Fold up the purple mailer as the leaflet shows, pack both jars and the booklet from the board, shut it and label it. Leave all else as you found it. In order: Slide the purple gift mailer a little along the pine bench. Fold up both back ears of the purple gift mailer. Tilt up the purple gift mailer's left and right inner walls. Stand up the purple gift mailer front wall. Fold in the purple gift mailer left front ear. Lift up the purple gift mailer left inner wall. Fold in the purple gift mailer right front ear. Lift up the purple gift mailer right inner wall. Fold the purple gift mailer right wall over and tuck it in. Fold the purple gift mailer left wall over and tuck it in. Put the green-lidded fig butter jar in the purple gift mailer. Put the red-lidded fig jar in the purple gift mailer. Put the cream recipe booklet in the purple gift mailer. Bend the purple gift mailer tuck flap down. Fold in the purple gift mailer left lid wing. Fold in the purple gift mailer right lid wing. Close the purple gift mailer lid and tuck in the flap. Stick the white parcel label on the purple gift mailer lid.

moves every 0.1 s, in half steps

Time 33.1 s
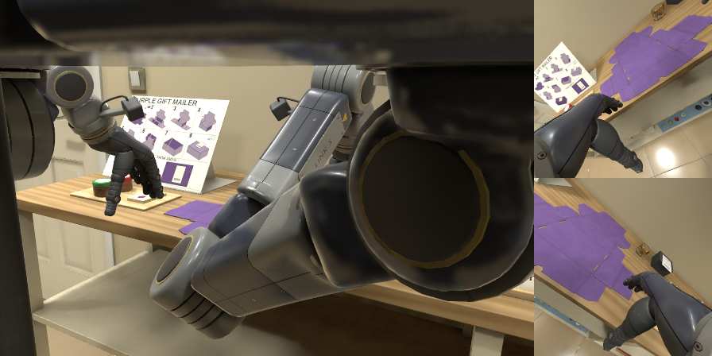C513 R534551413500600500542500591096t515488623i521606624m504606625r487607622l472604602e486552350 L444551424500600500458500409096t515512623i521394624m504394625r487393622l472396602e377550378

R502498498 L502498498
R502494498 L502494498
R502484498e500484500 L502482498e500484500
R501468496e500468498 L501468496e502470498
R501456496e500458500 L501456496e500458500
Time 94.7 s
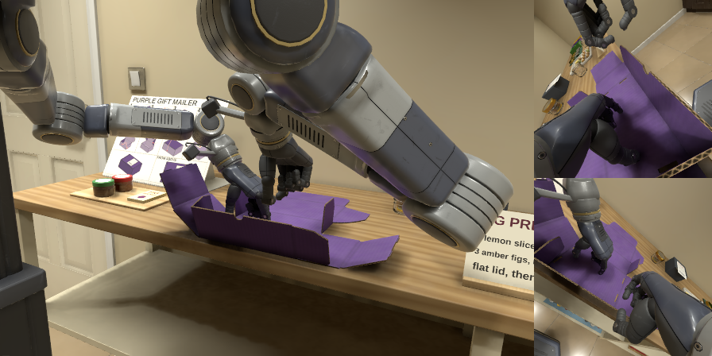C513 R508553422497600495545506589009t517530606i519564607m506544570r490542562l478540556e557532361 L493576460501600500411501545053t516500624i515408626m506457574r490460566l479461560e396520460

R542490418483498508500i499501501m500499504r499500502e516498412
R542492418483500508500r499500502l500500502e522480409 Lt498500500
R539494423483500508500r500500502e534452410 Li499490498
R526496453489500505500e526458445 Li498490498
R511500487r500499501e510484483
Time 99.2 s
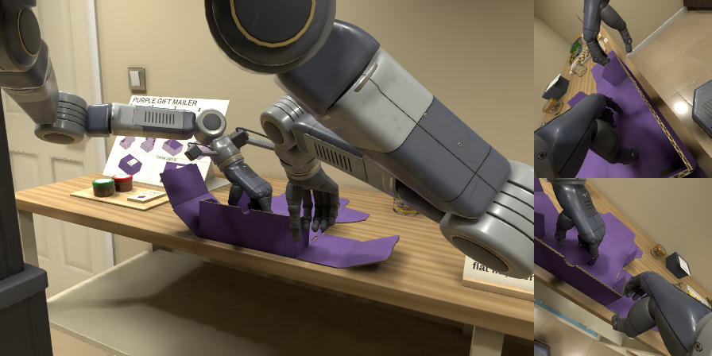C513 R518565426500600499545501589040t516524623i520577625m504581625r488582621l472583609e559531348 L493576460500600500410500544049t515497624i515408625m506457573r490459565l479460558e397520460

R476502520t499493501i501500500m500500501r500499500l500499500
R484502512500500500500t499492502i501502501m500501501r500497500l500497500
R486502509t500495501m500500501r500499500l500499500
R484500510t500501500m500499500r500495500l500495500
R483500508t500506499i500497499m500498499r500493500l500494500
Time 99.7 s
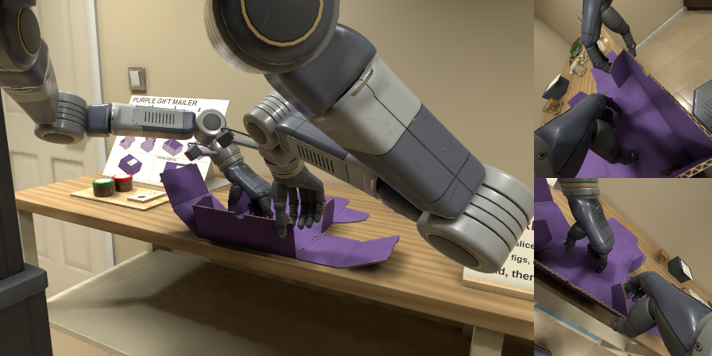C513 R513565429500600500545500589044t515519624i521576626m504579626r488579621l472580609e557533354 L493576460500600500410500544050t515497624i515408625m506456573r490459565l479460558e397520460

R485502506t501511498i500494499m500497499
R485502506t501515497i500492499m500496499
R484500504t502513497i500493499
R486500503t501509498i500493499m500496500r500497500l500497500
R486500503t501500500m500498500r500496500l500496500
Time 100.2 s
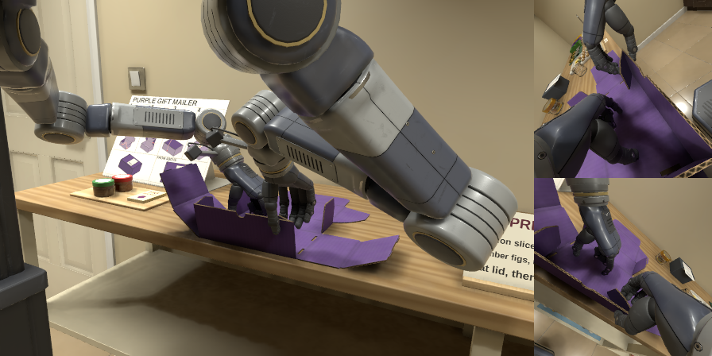C513 R508565430500600500545500590024t515532622i521569624m504574624r488572621l472574609e555535358 L493576460500600500410500544050t515497624i515408625m506456573r490459565l479460558e397520460

R488500501t500497501i500498500r500496500l500496500
R487500499t500498501i500499500m500499500r500497500l501497500
R487502497t500501500
R489502498t501503500
Rm500499500r500499500l500499500
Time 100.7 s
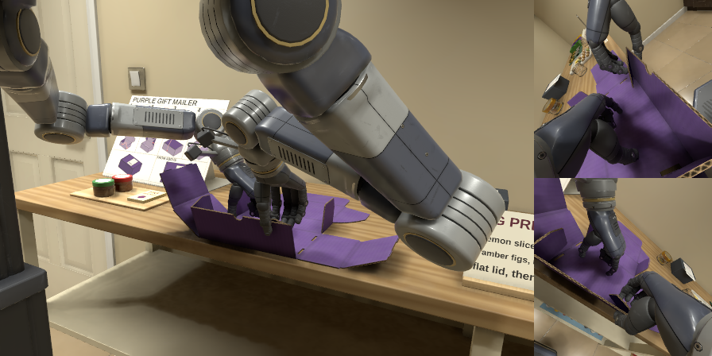C513 R505565430500600500545500589025t515530623i521567624m504572624r488567621l473569609e553536360 L493576460500600500410500544050t515497624i515408625m506456573r490459565l479460558e397520460

hold
Rt500502500i500498500m500499500r500499500l500499500
Rm500499500r500499500l500499500
Rm500499500r500499500l500498500
Rt500503499i500498500m500498500r500499500
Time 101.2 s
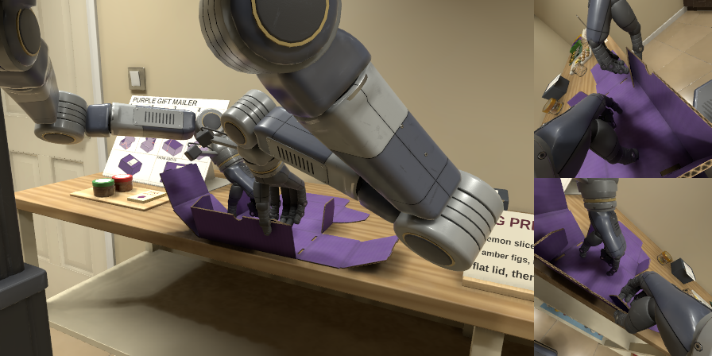C513 R504565430500600500545500590022t515532623i521566625m504571624r488566621l473568609e553536361 L493576460500600500410500544050t515497624i515408625m506456573r490459565l479460558e397520460

Rr500499500
Ri500498500r500499500l500499500
Ri500497500r500499500
hold
Rt501503500m500499500r500499500l500499500
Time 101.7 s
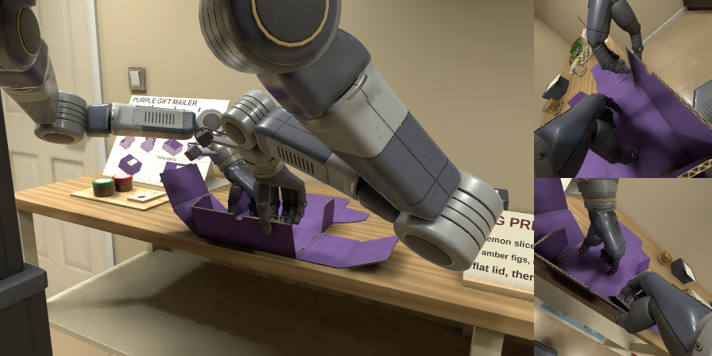C513 R504565430500600500545500590019t515533623i521565625m504569624r488564621l472566609e553536361 L493576460500600500410500544050t515497624i515408625m506456573r490459565l479460558e397520460

hold
R500500500i500498499r500499500
Rt500504499i500497499m500499500r500499500l500499500
Rr500499500
Rl500499500
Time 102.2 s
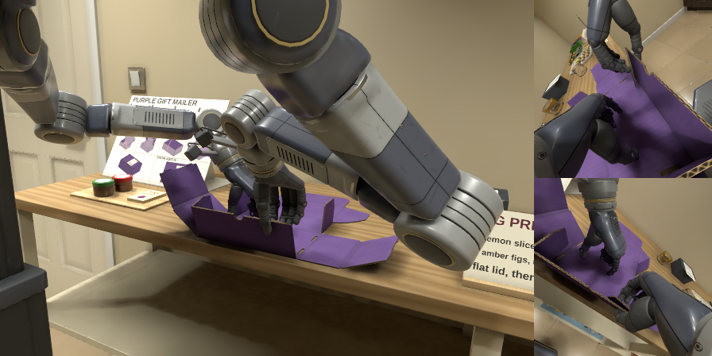C513 R504565429500600500545500589016t515534623i521563625m504568624r488563621l472565609e553536361 L493576460500600500410500544050t515497624i515408625m506456573r490459565l479460558e397520460

Rr500499500
hold
R502482501t500501500i500499500e505492513
R502454501t500499500i500501500r500501500l500501500e506488527
R506446501502494500500t500498500i500502500m500502500r500503500l500502500e508484519
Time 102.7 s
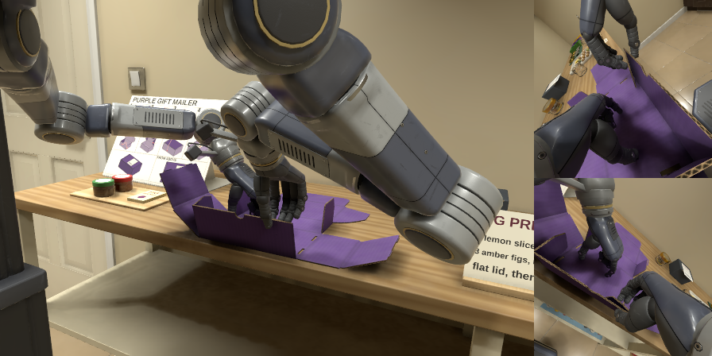C513 R505560429500600500545500589017t515534623i521563625m504567624r488562621l472564609e554535363 L493576460500600500410500544050t515497624i515408625m506456573r490459565l479460558e397520460

R515456503502488501500t500501500i500499500m500501500r500501500l500501500
R528472504502478501500t500494500i500504500m500504500r500507500l500508500
R540488503504468501500t500494501i500503501m500501501r500505500l500505500
R544498502507464503500t500486501i500511501m500508501r500511500l500511500
R544498502507464504500t500495501i500503500m500500501r500502500l500502500
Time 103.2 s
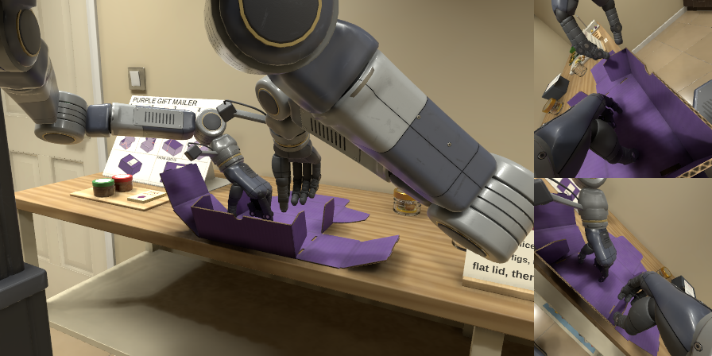C513 R512553430498600504523497597030t515526624i521569626m504572625r488571621l472573609e560530351 L493576460500600500410500544050t515497624i515408625m506456573r490459565l479460558e397520460

R544498504507464503500t500490501i500509500m500506500r500508500l500508500e524466418
R544500504507464503500t500498500i500501500m500499500r500501500l501500500e520462428
R544500504507464503500t500492500i500508500m500507500r500508500l501507500e516464435
R544498504507464503500t500499500i500501500m500500499r499500500l501500500e512464448
R544498504507464503500t500492500i500507500m500507500r500507500l500506500e511464460
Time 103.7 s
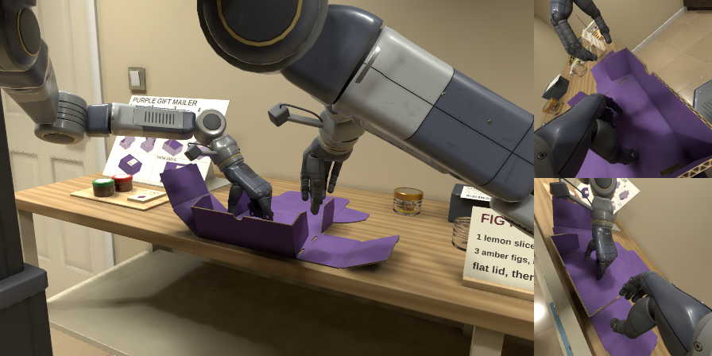C513 R524552431494599509489491599046t515517624i521578625m504577625r487578622l473580610e565520332 L493576460500600500410500544050t515497624i515408625m506456573r490459565l479460558e396520460

R544500504507464503500t500499500i500501500m500501500r500501500l500501500
R544500504507464503500t500493500i500507500m500507500r500507500l500507500
R545498506507464503500t501499500i500501500m500501500r500501500l500502500
R545498506507462503500t501493500i500506500m500507500r500506500l500506499
R542498505507462503500t500498500i500501500m500501500r500501500l500502500
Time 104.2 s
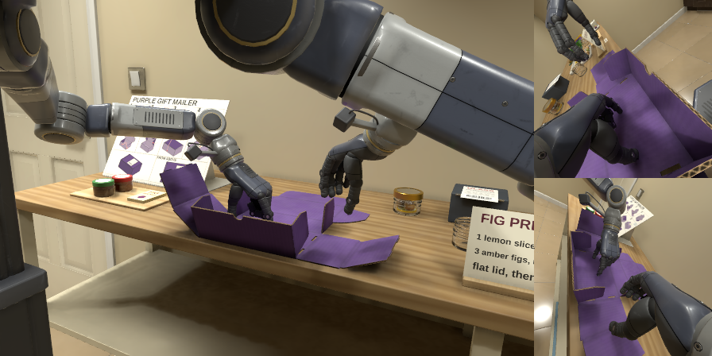C513 R536551431488599512456484589058t515511625i521583626m504583625r487584622l473586610e567515328 L493576460500600500410500544050t515497624i515408625m506456573r490459565l479460558e396520460

R542498505507464503500t500493500i500506500m500506500r500506500l500506499
R542500505507464503500t500498500i500502500m500502500r500502500l500501500
R542500505507462503500t500494500i500506500m500506500r500506500l500504498
R542500505507462503500t500498500i500502500m500502500r500502500l500501500
R545500506507464503500t500494500i500506500m500506500r500506500l500505498
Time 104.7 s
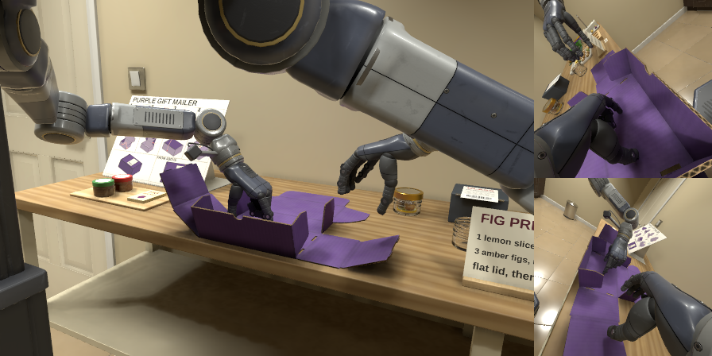C513 R548551432480597513429477567071t515504625i521590626m504590625r487590622l473590609e568517336 L493576460500600500410500544050t515497624i515408625m506456573r490459565l479460558e396520460

R545500506506464501500t500497500i500502500m500503500r500503500l500504499e513482548
R538508505506466501500t500495500i500505500m500505500r500505500l500505498e511482547
R532524505506470501500e504492544
R521554503502482501500e496510534
R509582502500494500500e488528519
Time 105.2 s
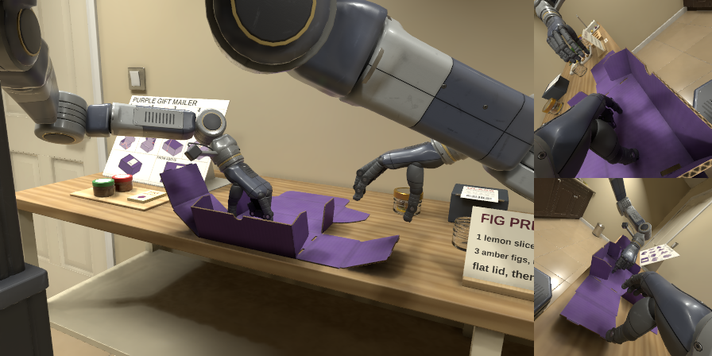C513 R557556433475596512414472543083t515498625i521596626m504596625r487596622l473597606e569515348 L494576460500600500410500544050t515497624i515408625m506456573r490459565l479460558e396520460

R500590502e484534512
R497578503e486528509
R486548509500500500500
R471516517
R463496519502500501500
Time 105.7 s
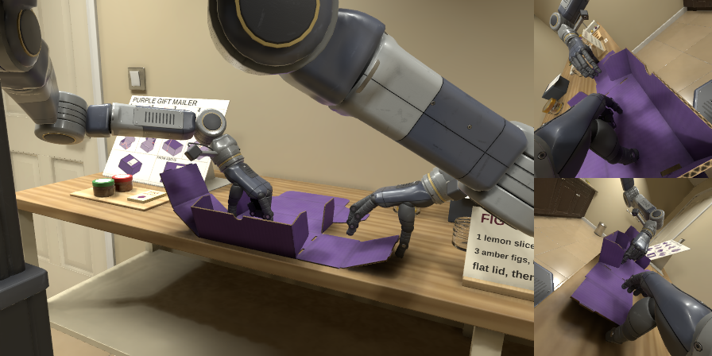C513 R554572435475596512414472543083t515498625i521596626m504596625r487596622l472597606e566522351 L494576460500600500410500544050t515497624i515409625m506456573r490459565l479460558e396520460

R463486519503500503500
R467470518503500505500
R469454516504500509500t500508502
R471444515t500508501e508486500
R469444518501500504500t500507501e511480504
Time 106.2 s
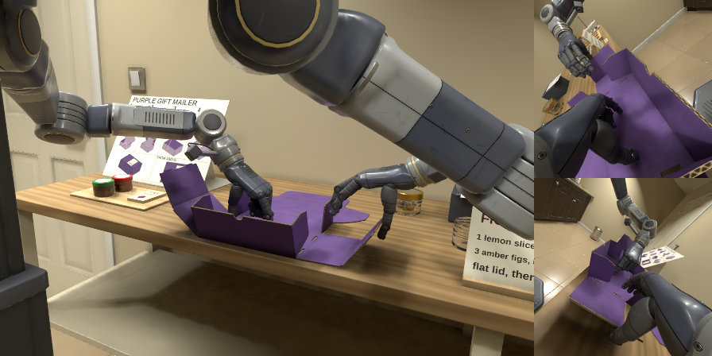C513 R546563439470594515416467542084t515497624i521596626m504596625r487596622l472597606e566521350 L494576460500600500410500544050t515498624i515409625m506456573r490459565l479460558e396520460

R463448519
R458452522
R455456525
R451462526
R447468527500500502500t500502500e503488522
